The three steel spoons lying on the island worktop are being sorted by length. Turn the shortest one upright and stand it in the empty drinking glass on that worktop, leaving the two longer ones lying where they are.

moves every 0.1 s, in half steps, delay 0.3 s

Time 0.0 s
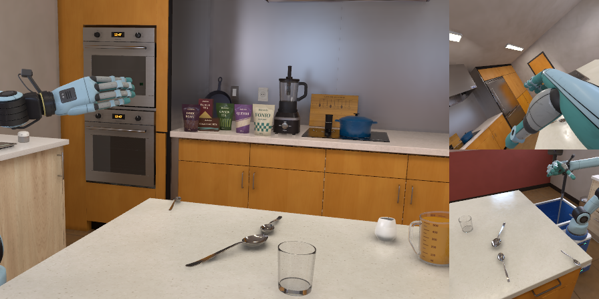C510 R423518595550513586581458459114t518487647i525624648m505625649r485625645l467623622e283524621

hold
Rm500498500
Ri497500500m500477498r500488501l500497501
Ri495500500m500448482r500451492l502474508
Ri494500499m502437454r502430465l507437495
Rm503455450r503442437l509429462
Ri498502499m502482465r503474449l506455446
Rl501488458
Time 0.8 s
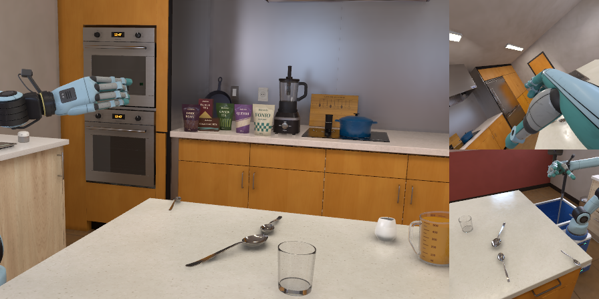C510 R423518595550513586581458459098t518487647i521623648m504583638r485589642l468605629e283524621

Rm500499493l500501484
Ri499500500m500500495r500501495l500502494
R501502502500500506500t500503501i500496500l501501496
R504508505501500513500t500507501i500493500
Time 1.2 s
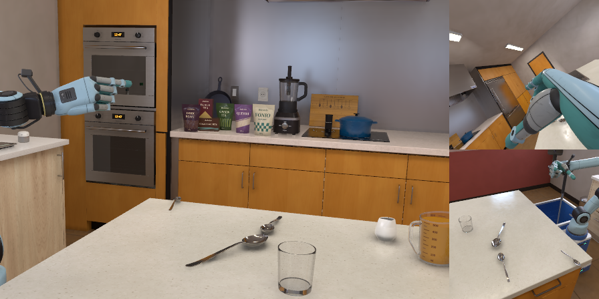C510 R423518595550513586581458459081t518487647i518621649m507552593r488547583l474545575e283524621

R506514510503502524500t500510501i500491500r500500499
R509520516502502536500t500511500i500491500
R511526519501500541500t500510500i500490500
R514530519498500544500t500510500i500489498
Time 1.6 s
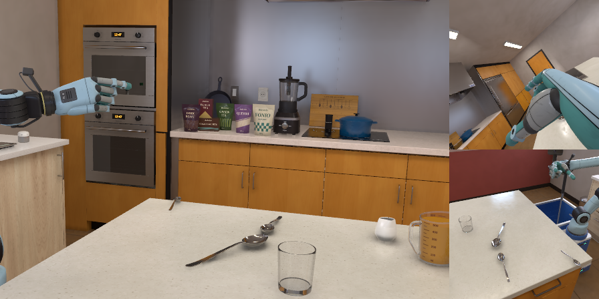C510 R423519596549515586583462459073t518493648i518614649m507552589r488548579l475546571e282524621

R516534521495498544500t500510500i500489492
R517538522495498544500t500510495i500494493
R518542524493496543500t500510488i500496492
R519548525491494542500t501508492i500498499
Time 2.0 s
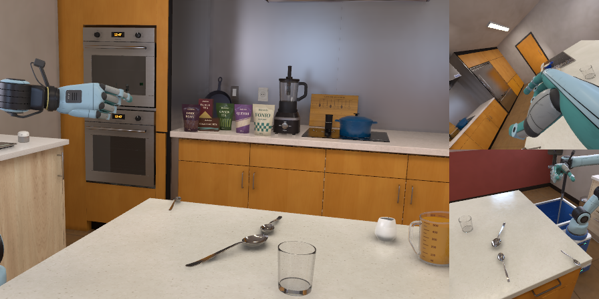C510 R425525599544526586590485459052t518506648i518600648m507552589r488548579l475546571e280524618

R519556528487492540500t500510502i501487493m500500497r500500498l500501498
R523566530486490539500t500499500i500498496m500499500r500499500l500500501
R526578536482488537500t499502497i500501501m500499500r500500501l500500501
R530590540479484534500t500508492i500497502m500500498r500501498l500500498
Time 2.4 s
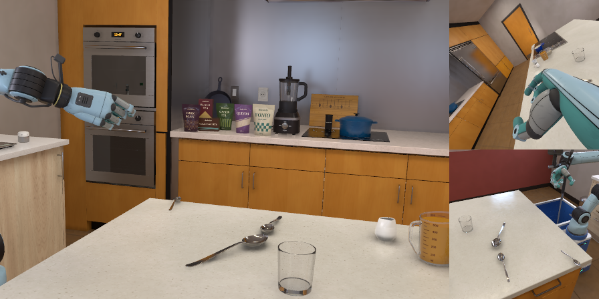C510 R428533604533540586592508461037t519518639i518593640m507552589r488548578l475546571e281521611

R530600543475482527500t499499495i499502499m500501500r500501500l501500500
R530608543472482519500t500500501i500498498m500501500r500500499l501500500
R525610544470484508500t500504500i501494496m500500497r500500497l500501498
R524612546469484498500t500497499i500503499m500500501r500500501l500500501
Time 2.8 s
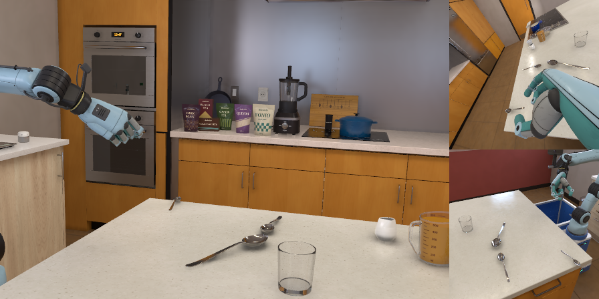C510 R432549611515555582591525467027t518525636i518587638m507552587r488548577l475547569e288517601

R520604541471486491500
R516592534475490487500m500500503l500500502
R510570523480492486500
R506550516487496488500
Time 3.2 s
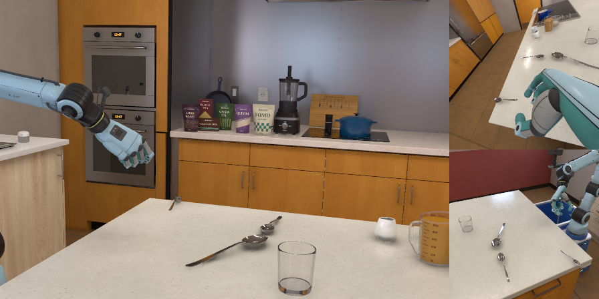C510 R436570618504570571593523472029t518523636i518588635m507552587r488548577l475547570e296515593

R505530509491498492500
R502516506496500495500l500499500
hold
hold
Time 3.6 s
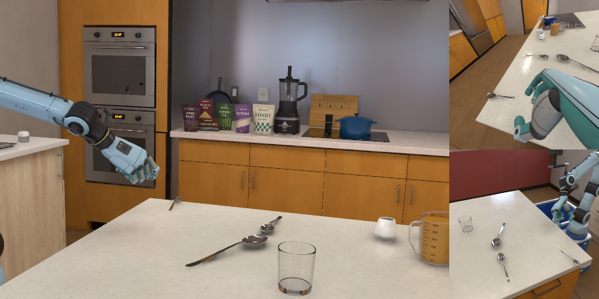C510 R438583622506578562596513475035t518519635i518592636m507552588r488548579l474547571e298515589

R503502503497500500500t500500499
R521506519490496501500t501504493i501497494
R543514540480492501500t502507493i502493494
R561522555470490502500t502510495i502491495
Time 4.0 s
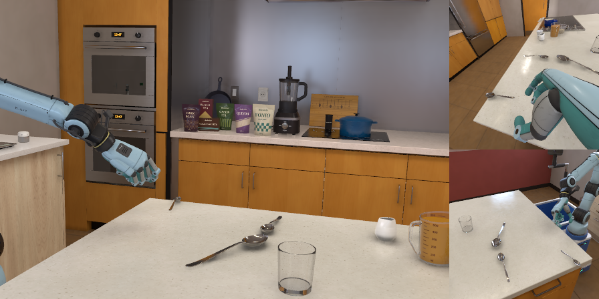C510 R439584623507579561596511474035t518519635i518592636m507552588r488548579l474546571e298515589

R566530564464488502500t501510499i501490499
R566536564462488499500i500495500
R561542561462488499500i500496500
R552546553461490497500t500499500
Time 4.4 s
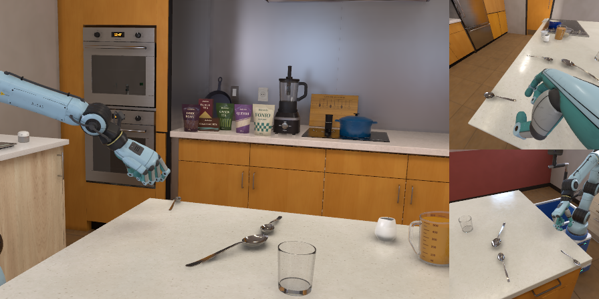C510 R446587629503586550597509478022t520528628i520584630m507552588r488548579l474546571e307513587

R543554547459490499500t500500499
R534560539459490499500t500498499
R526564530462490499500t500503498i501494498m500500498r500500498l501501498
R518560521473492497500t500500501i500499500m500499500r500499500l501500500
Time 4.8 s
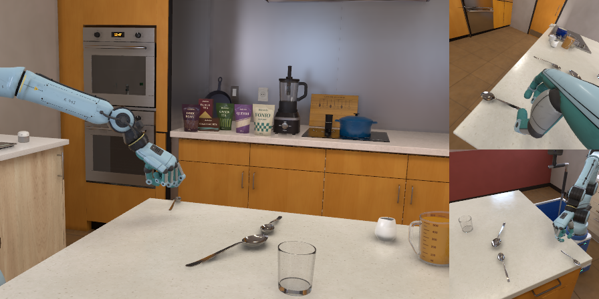C510 R457596639501596527598504483015t520532628i520579630m507552588r488548579l474546571e325511589

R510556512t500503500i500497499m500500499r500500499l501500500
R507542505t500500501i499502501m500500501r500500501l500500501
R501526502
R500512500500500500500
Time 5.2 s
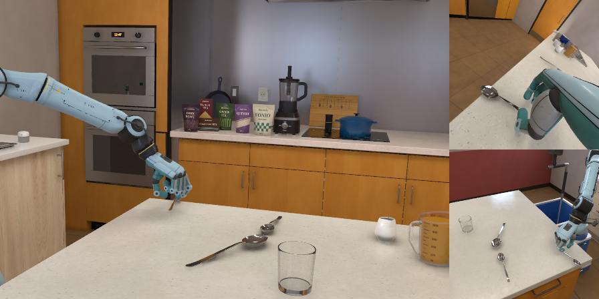C510 R461607643500600506599500488013t520533628i521576629m507551587r488548578l475546570e337512595

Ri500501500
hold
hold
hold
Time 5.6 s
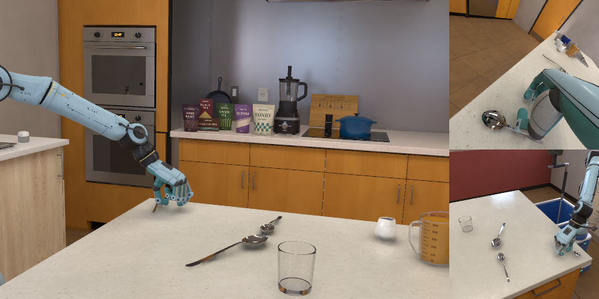C510 R462612644501600505599500489013t520533628i521578630m507552588r488548578l475546571e340513596

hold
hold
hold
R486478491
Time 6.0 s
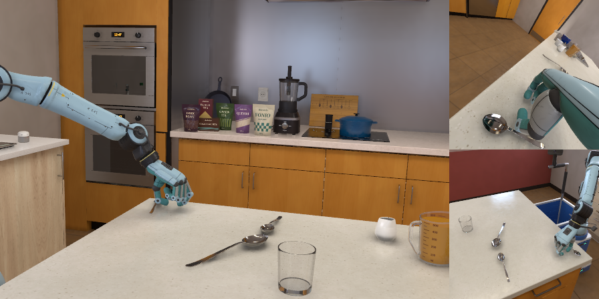C510 R462612644501600505599500489014t520533628i521578630m507552588r488548578l475546571e340513596

R472460480500498500500
R447462464500496500500
R430488452500494500500
R434514457
R451528468
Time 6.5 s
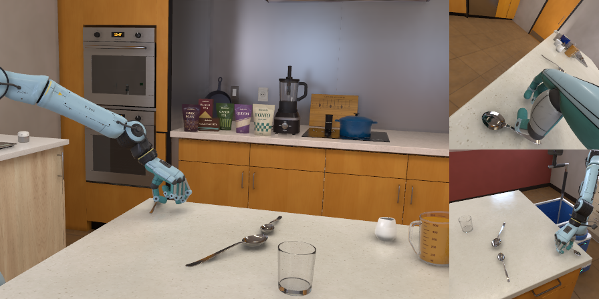C510 R460608642501600505599500489014t520533628i521578630m507552588r488548578l475546571e337513595

R476530484
R489520494
R497512497
hold
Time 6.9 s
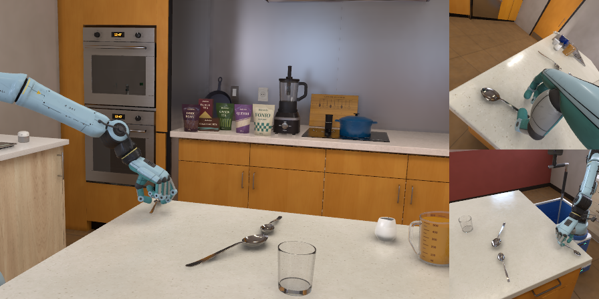C510 R449609635501600506600499492014t520533628i521578630m507552588r488548578l475546571e325512589

hold
hold
Rt500502500i500498500
R500506500498498501500t500501500i500499500
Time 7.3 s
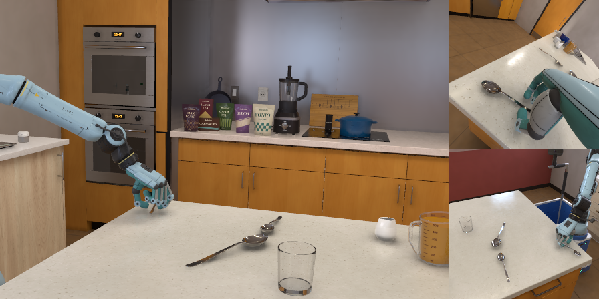C510 R447612634501600506600500492014t520533628i521578630m507552588r488548578l475546571e324512589

R500510500498496501500t500503499i500497499m500500498r500500498l500500498
R500510500t501500500i500498500m500500501r499500500l501500500
Rt500499500i500499500m500500501r500500501l500500501
Rt500501499i500498499m500501500r500500499l501500500
Rt500501500i500499500m500501500r500500501l500500501
Rt500504500i500495500
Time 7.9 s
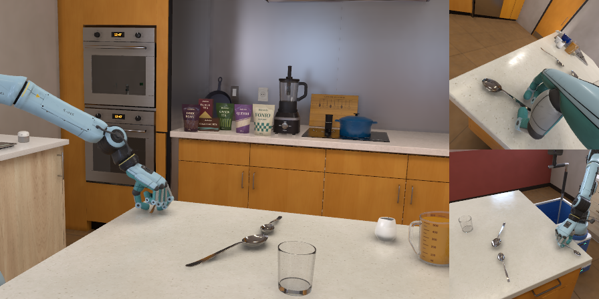C510 R447613634500600505600500493010t521535628i521576630m507551588r488548578l475546570e325512589

Rt500504501m500500501r500500501
Ri501495500
Rt500502500i501495500
Rt500502500i501495500
Rt500503500i500495500
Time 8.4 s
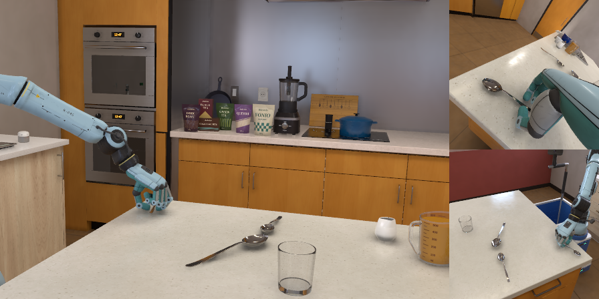C510 R447613634500600505600500493005t521539628i521572630m507552588r488548579l475546571e325512589

Rt500504500i500495500
Rt500504500i500495500
Rt500504500
Rt500504500
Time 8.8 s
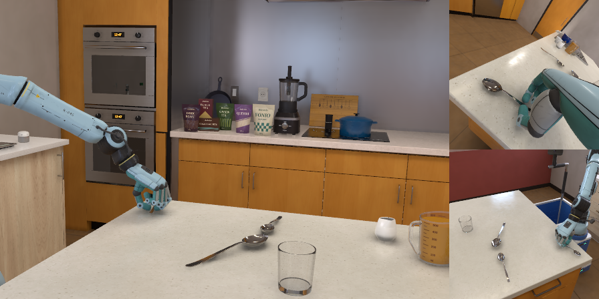C510 R447613634500600505600500493000t521542628i522566630m507552588r488548579l475546571e325512589

Rt500500499l500500499
Rt501502498i501496498m500500498r500500497l500500498
Rt501502499i501496498m500500496r500500496l501500497
Rt500503499l501501497
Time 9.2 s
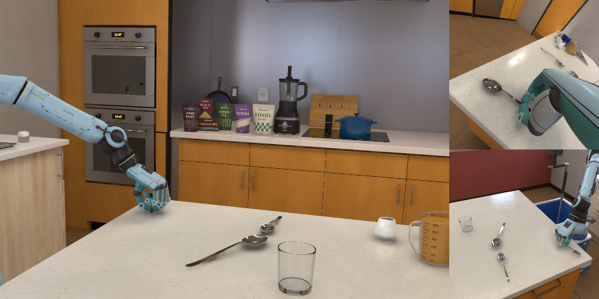C510 R447613634500600505600500493000t520546628i522563630m508552588r488548579l475546571e325512589

Rm500500496r500500496l501501497
Rt500502499
R500496500t500498500i499502500m500500499r500500499
R500492500t500492502i498511500m500500503r500500502l500500502
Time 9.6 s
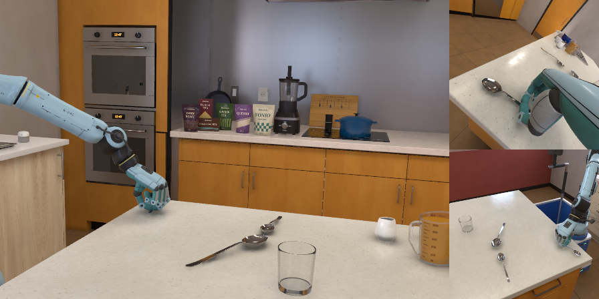C510 R447613634500600505600500493000t521546627i523561629m508552584r488548575l475547568e325512589

R500482500t500488502i498516500m500500503r500501504l500499504
R500472500t500489501i498514500m500500503r500501504
R500466500t500494500m500500503r500500503
R500468500t500498499l500500501
